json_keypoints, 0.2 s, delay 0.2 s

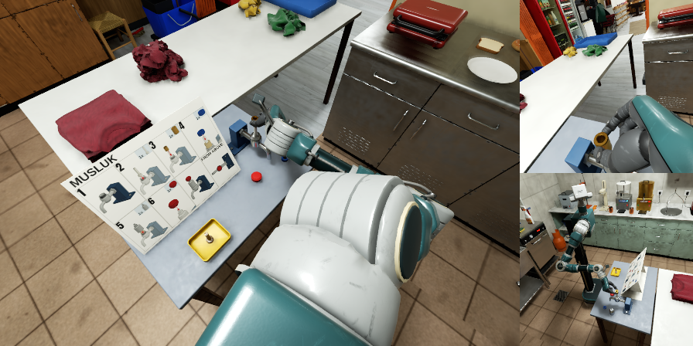R 393 -515 197, 76 -4 -65, -6 -100 0, 8, tips 15 32 125, 15 65 125, 7 45 63, -10 43 56, -22 41 51. Base. Head -57 57. Camera 89 -65 728, 29 -45 -84, -84 -54 0
{"arm": {"points": [302.0, -509.4, 274.8, 394.3, -500.7, 197.3, 392.7, -528.4, 197.3], "thumb": [15.3, 32.1, 124.5], "index": [15.0, 64.5, 125.5], "middle": [6.5, 45.0, 62.8], "ring": [-10.4, 42.7, 56.0], "little": [-22.0, 41.5, 50.8]}, "base": [0.0, 0.0, 0.000], "head": [-0.999, 0.998]}

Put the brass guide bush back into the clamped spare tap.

{"arm": {"points": [301.0, -508.6, 270.5, 393.4, -504.1, 193.5, 392.3, -524.1, 193.5], "thumb": [16.5, 44.5, 120.8], "index": [16.9, 51.8, 121.7], "middle": [6.5, 44.5, 62.8], "ring": [-10.7, 43.0, 55.6], "little": [-21.4, 41.6, 51.5]}, "head": [-0.999, 0.997]}
